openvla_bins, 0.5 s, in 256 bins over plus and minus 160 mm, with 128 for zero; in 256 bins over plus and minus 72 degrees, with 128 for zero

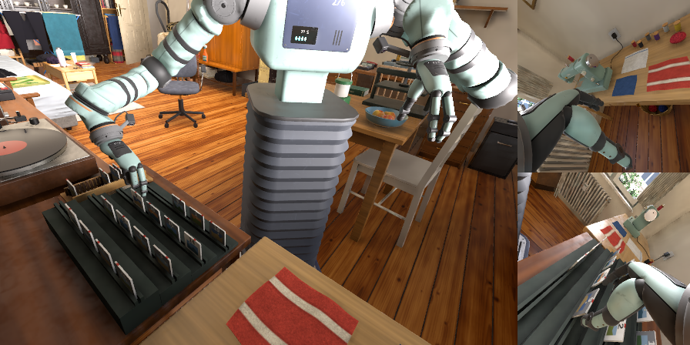R -292 34 605, -8 85 52, 77 38 -51, 39, tips 13 4 105, 13 75 105, 5 36 62. L 300 -90 488, -7 85 52, -13 -53 84, 81, tips 13 10 103, 18 -89 104, 3 -90 105. Base. Camera 1217, 7 -85 -52

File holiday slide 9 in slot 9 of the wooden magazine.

127 138 134 128 128 128 86 128 135 127 128 123 128 128 128 128 128 128 128 128 128 128 255 128 128 128 128 128 128 128 128 128 128 128 128
